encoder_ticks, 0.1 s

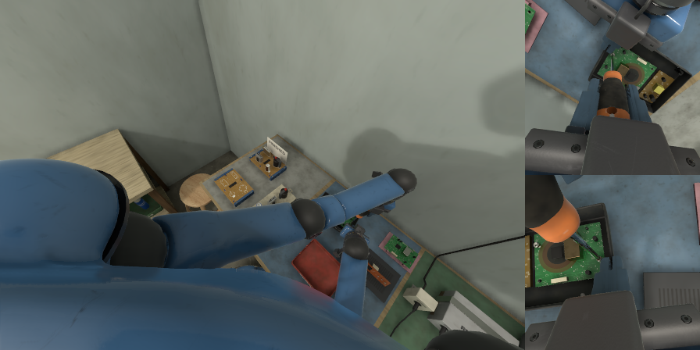R joints 4 -20 115 -15 -55 22, 448 -290 845, 62 -25 -74, -38 -92 -1, 2. L joints -51 55 40 0 -95 -131, 482 -280 964, 0 0 -100, 4 100 0, 33. Torso joints 708. Base. Camera 98 21 1622, 54 17 -83, 30 -95 0
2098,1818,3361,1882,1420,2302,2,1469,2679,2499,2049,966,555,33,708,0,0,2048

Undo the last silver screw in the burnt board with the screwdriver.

2099,1819,3361,1884,1419,2300,0,1468,2676,2496,2047,971,847,23,708,0,0,2048
